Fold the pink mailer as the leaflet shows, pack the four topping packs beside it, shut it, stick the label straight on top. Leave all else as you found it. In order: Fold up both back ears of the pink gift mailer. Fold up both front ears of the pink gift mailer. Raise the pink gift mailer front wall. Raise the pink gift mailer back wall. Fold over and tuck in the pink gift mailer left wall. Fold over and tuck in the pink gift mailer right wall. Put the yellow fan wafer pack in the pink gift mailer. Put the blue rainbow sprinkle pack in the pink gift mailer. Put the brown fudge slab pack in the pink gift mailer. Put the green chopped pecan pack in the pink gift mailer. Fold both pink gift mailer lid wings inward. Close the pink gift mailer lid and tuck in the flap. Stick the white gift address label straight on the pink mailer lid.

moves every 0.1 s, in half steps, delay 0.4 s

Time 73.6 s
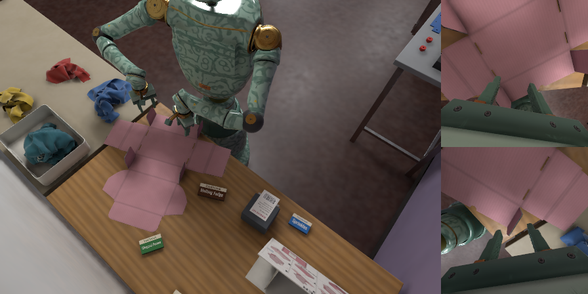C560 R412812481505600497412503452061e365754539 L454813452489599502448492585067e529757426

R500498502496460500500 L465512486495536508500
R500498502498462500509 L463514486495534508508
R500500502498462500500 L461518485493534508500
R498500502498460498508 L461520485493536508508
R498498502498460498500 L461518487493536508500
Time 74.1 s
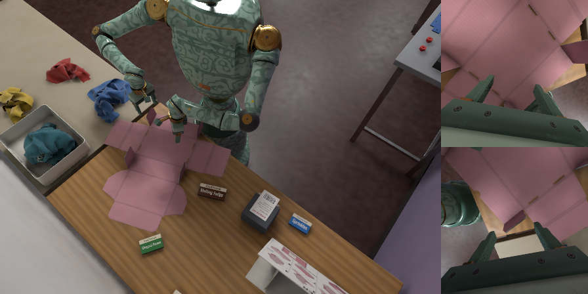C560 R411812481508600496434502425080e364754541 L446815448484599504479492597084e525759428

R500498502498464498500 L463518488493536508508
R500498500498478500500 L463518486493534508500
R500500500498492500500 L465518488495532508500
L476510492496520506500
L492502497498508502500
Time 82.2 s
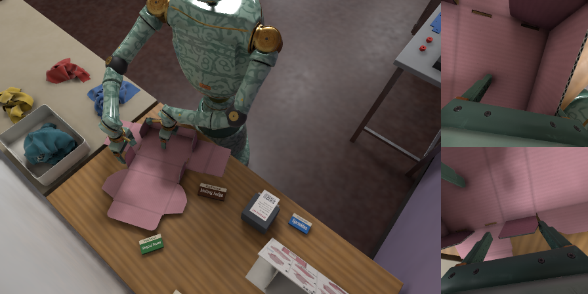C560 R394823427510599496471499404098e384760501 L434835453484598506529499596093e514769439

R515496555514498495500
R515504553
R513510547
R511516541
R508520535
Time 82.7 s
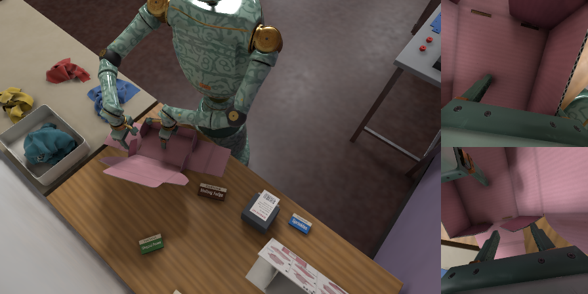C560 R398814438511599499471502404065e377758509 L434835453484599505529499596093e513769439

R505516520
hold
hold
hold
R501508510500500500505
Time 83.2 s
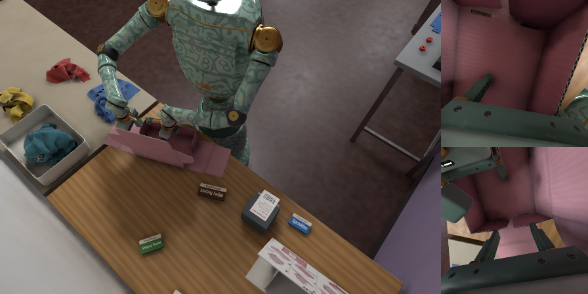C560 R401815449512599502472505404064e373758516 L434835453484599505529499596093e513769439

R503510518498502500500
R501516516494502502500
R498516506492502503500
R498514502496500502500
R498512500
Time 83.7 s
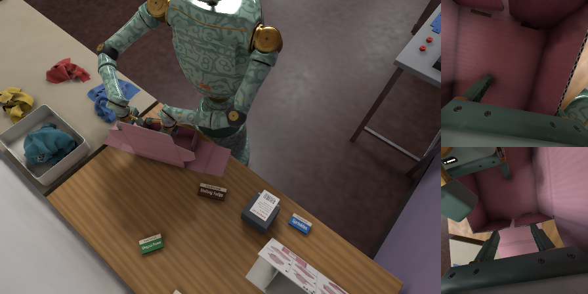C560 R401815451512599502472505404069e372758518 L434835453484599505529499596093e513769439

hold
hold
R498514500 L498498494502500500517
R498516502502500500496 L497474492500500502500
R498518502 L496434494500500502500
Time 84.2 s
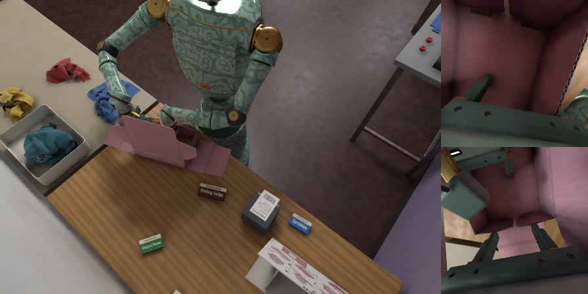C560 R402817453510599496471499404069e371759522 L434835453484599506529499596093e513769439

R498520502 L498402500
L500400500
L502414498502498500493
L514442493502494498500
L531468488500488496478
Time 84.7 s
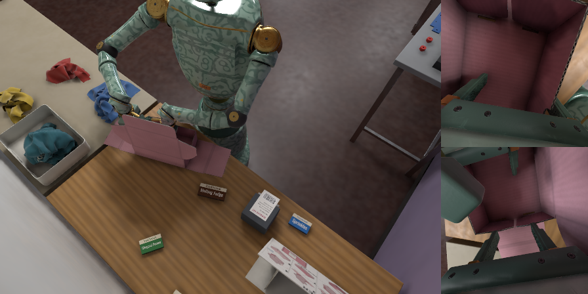C560 R402817453511599497471500404067e371759522 L434829452483598505529500596110e514766437

R500520502 L558488478500478494500
L580496467503470492479
L595498462503464492500e582494471
L599498462503462490480
L598500464503462490500
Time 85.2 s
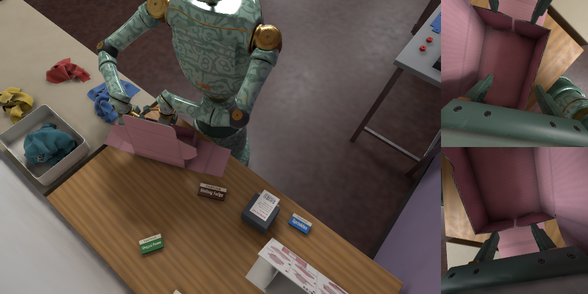C560 R402817453511599497471500404067e371759522 L437811451484599504524500597083e516757430

L597500462503462490485
L593502464503462492500
L586504465503462492492
L574508469503462492500
L564512470502462494496
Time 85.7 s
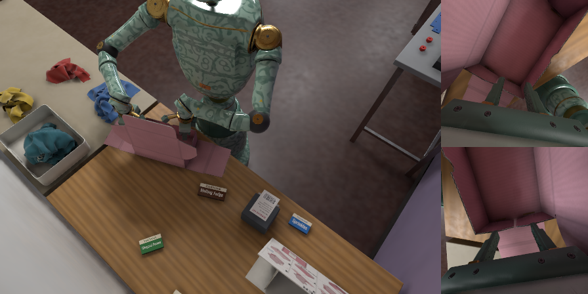C560 R402817453511599497471500404067e371759522 L461810443489599501494498600042e536754423

L556514474502462496500
L550516475502460496497
L546518477500460496500
L544520477500462496500
L544518477500462498500
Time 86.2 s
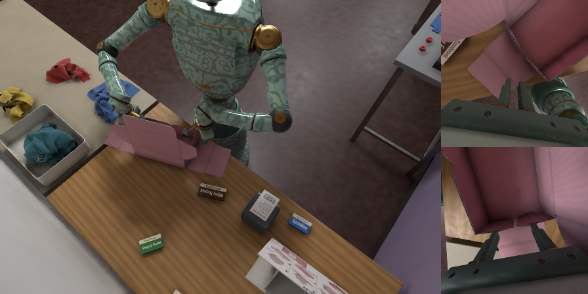C560 R402817453511599497471500404067e371759522 L481811435495600501461497592015e556751422

L544518475500462498496
L542518477500462498500
L542518477500462498500
L542518477500462498500
L544520477502462498494
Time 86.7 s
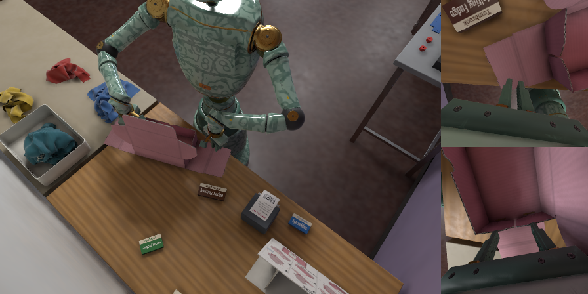C560 R402817453511599497471500404066e371759522 L494816429497600500431498573012e567750424

L544520477502462498500
L539516478500464498500
L525510486500478498500
hold
hold
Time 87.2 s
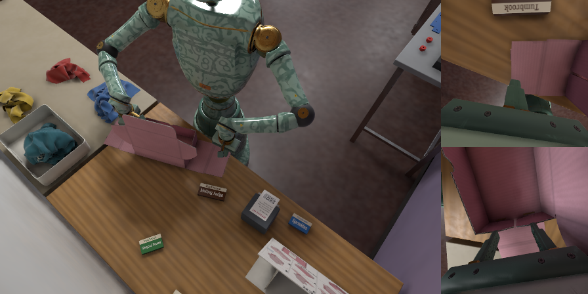C560 R402817453511599497471500404066e371759522 L505821423499600500411499545000e576749427

L498500500500500500500
L498504500
L498528498
L496550498
L496558498
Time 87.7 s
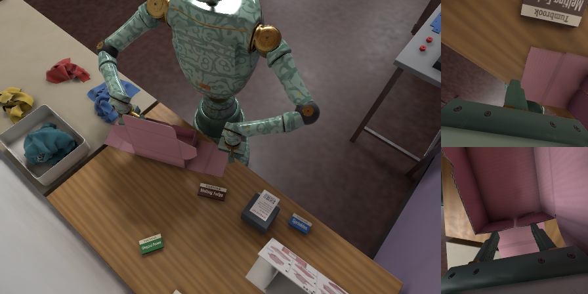C560 R402817453511599497471500404066e371759522 L511823420500600500404500529000e580748429

L496550498
L498536500
L496524500
L494514500
L490508501
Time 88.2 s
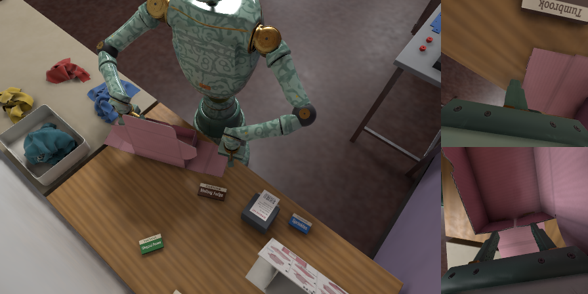C560 R402817453511599497471500404066e371759522 L511832420500600500404500529000e578752430

L482508505
R500520502 L476508506
R500520502 L476508506
hold
hold
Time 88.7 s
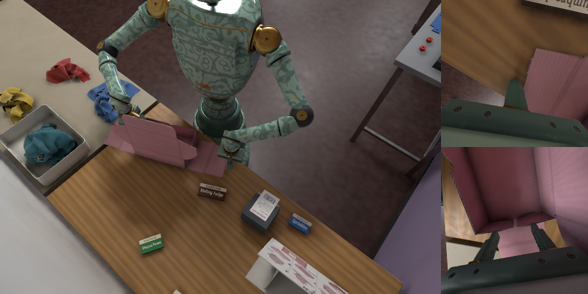C560 R402817453511599497471500404066e371759522 L510836420501600500404501529000e576755431

hold
L490500501
L488496501
L492494499
hold
hold
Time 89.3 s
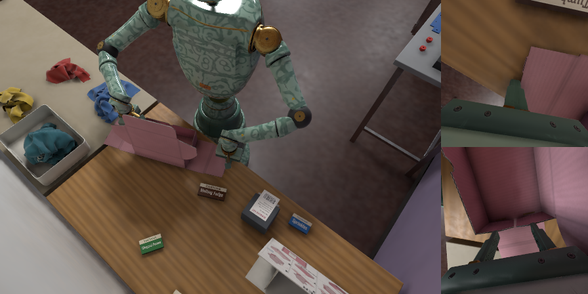C560 R402817453511599497471500404066e371759522 L508836420501600500404501529000e574756430

hold
L490480501
L488462503
L482448505
L476444506
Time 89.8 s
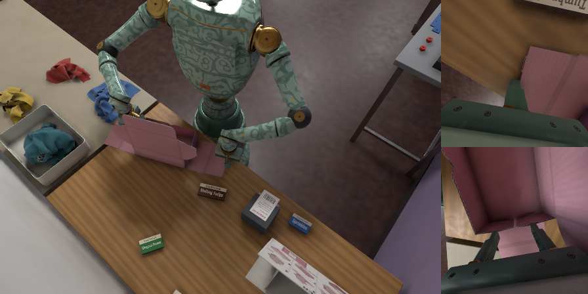C560 R402817453511599497471500404066e371759522 L508836420501600500404501529000e574756430

L465444510
L461448512
L467462510
L482482505
L504504498
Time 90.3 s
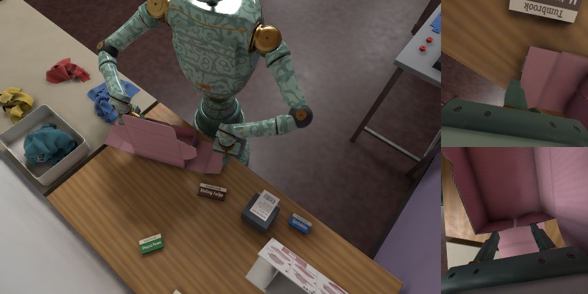C560 R402817453511599497471500404066e371759522 L505825421501600500404501529000e574752428

L523516491500500502510
R500520502500500502500 L533522488500500502507
L531520490500500500522
L512514495500498502500
L490508501502498504540
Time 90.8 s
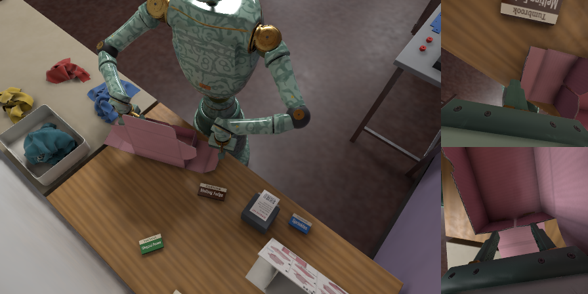C560 R402817453511599497471500404066e371759522 L502820422500600500404500529000e571750426

L469504508503500508540
L461504512503502510526
L471502508
L488502503
hold
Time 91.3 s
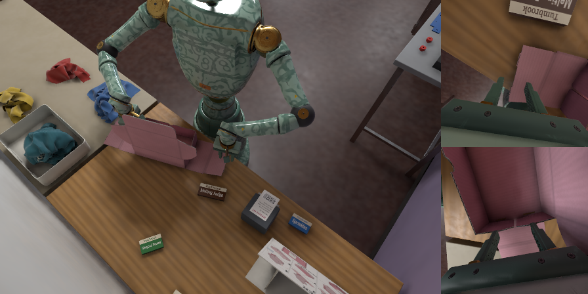C560 R402817453511599497471500404066e371759522 L504824421498600501404497528059e576751428

hold
L531494488498500494460
L557490480497500490460
L551498481497500490460
L527512492498500494466
L510532497
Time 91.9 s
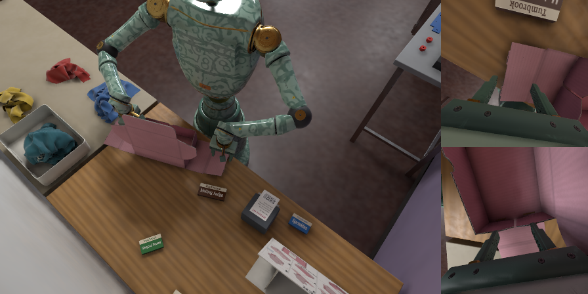C560 R402817453511599497471500404066e371759522 L500825423494600502405493529070e574753428

L502548498
L498550498
L498542498
L498530500
L498522500
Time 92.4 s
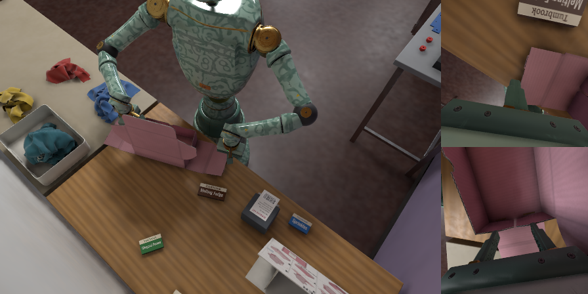C560 R402817453511599497471500404066e371759522 L510826420500600500404500529000e579751429

L494512500
L488508503
L482506505
R500520502 L478506507
L480506505
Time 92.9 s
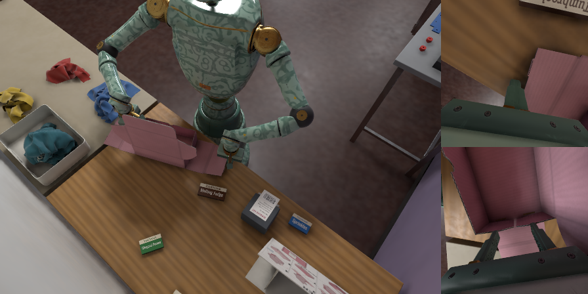C560 R402817453511599497471500404066e371759522 L510836420500600500404500529000e576756431

hold
hold
L490500501
L488494503
hold
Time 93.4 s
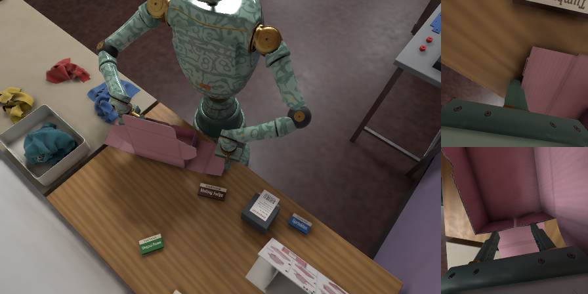C560 R402817453511599497471500404066e371759522 L507836420501600500404501529000e574757430

hold
hold
L488482503
L486464503
L480450505
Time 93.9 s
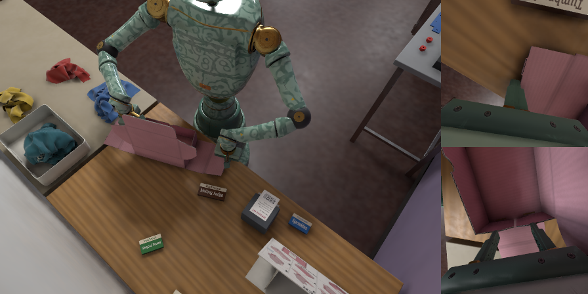C560 R402817453510599497471500404066e371759522 L507836420501600500404501529000e574756430

L476446506
L469442508
L465446510
L473464508
L486482503
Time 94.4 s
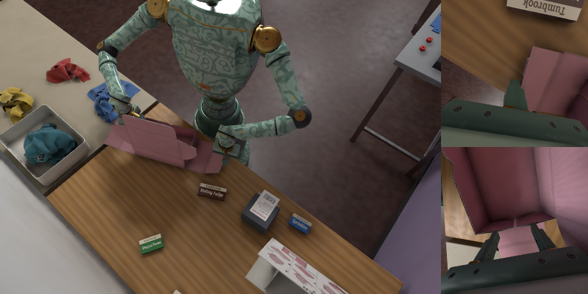C560 R402817453511599497471500404066e371759522 L504828421500600500404500529000e574754429

L508502497
L525516492500500500510
L533524488500500500507
L529520490500500500517
L512514495502500502500
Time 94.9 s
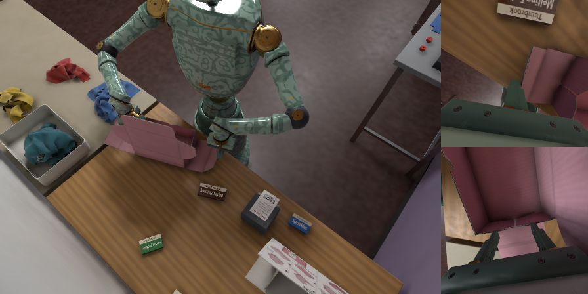C560 R402817453511599497471500404066e371759522 L499819423500600500404500529000e570750425

L490508501502500506540
L467506508503500508540
L453510517505500510519
L463510512
hold
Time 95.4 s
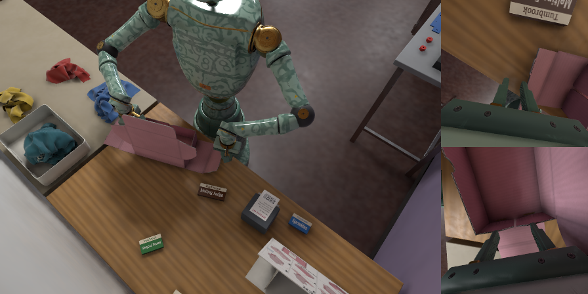C560 R402817453510599497471500404065e371760522 L506823420499600500404499529038e576751428

hold
L498504500
L496504500
L490504501
L486508501
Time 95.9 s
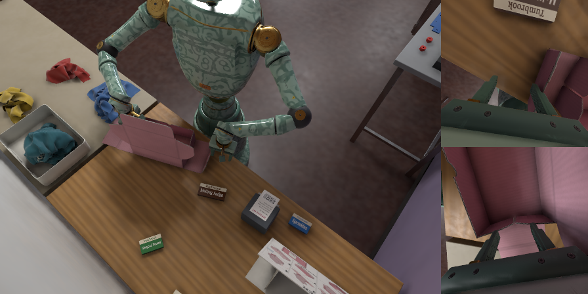C560 R402817453511599497471500404065e371759522 L499824423493600502405493529070e573753428

L486522501500502500500
L492540499
L496554498500500498500
L498562498
R498504496 L498502496500500500500
R496504494 L498502494500500496500
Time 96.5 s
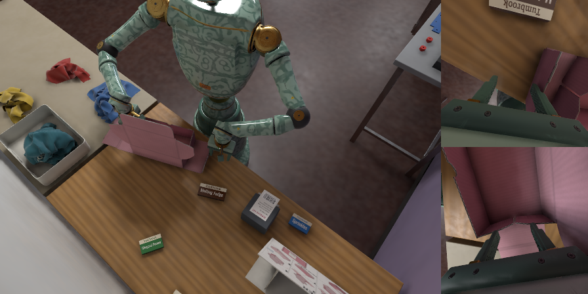C560 R402817453511599497471500404065e371759522 L497824423491600502405491530070e572754428

R496504496500500500500
hold
hold
hold
hold
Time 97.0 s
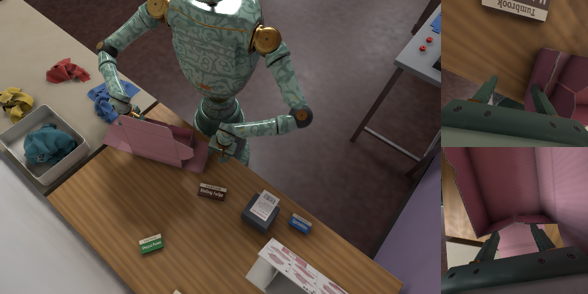C560 R401817452510599497471500404065e371759522 L496825422484599504406483530070e575754429

hold
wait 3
L502506504500500496460
R500508500 L504496502500500496460
R500510500 L506486500498500494476
R500512500 L512472495497500492500
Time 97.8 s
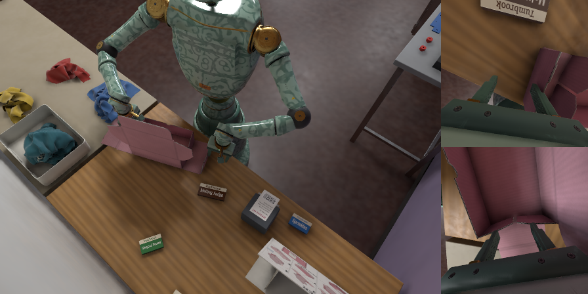C560 R401817453510599497471500404065e371759522 L495825422485599504406485530070e573754429

R500514500 L518464493497502490523
L519464491499502490500
L512468493499500492503
R500514502 L498468498500500494500
L488470503
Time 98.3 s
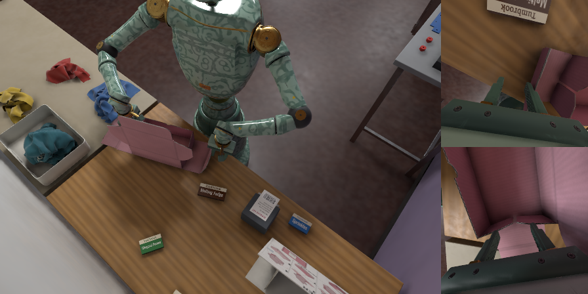C560 R401817452511599497471500404064e371759522 L497821422489599502405489530059e574753428

L488482503500500498500
hold
hold
hold
R500516502 L480514503496500502500
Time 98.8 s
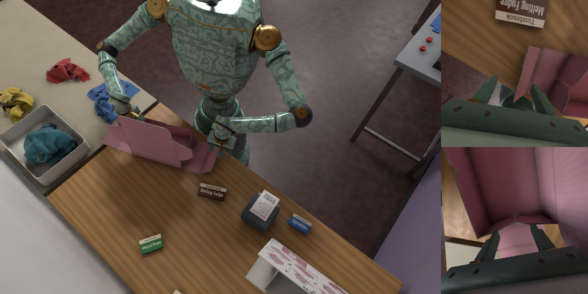C560 R401817452511599496471500404064e371759522 L498813422494600502405494531070e573748425

L464530504494500506500
R500518502 L456538505490500505500
L460536501488500505500
L470534500486498505500
L478530497486498503500
L478512499488500501500
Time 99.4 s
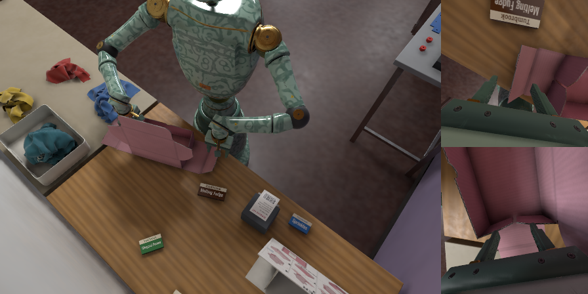C560 R401817452511599496471500404064e371759522 L494815422493600500405494531070e569750425

L474492500492500499485
L468482502490500499500
L464484502488500499460
L472498498484500497460
L484508493484500495483
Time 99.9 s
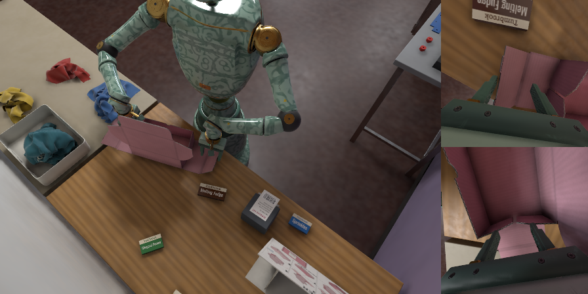C560 R401817452511599496471500404064e371759522 L487823422491599488405495531070e563756426

L494510494488500497500
L496504498
hold
R500518502 L498500500500500500486
hold
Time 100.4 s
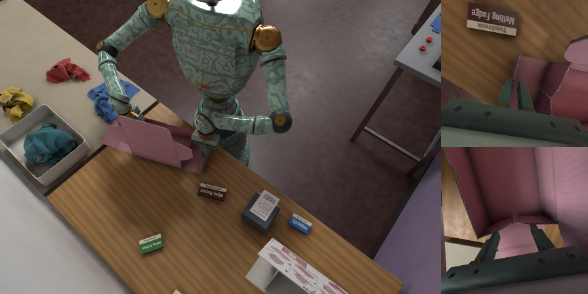C560 R401817452511599496471500404064e371759522 L480821422493597477405501531014e555757424

hold
hold
L490480505498500494500
L481460511497500488500
L471452514497500488500
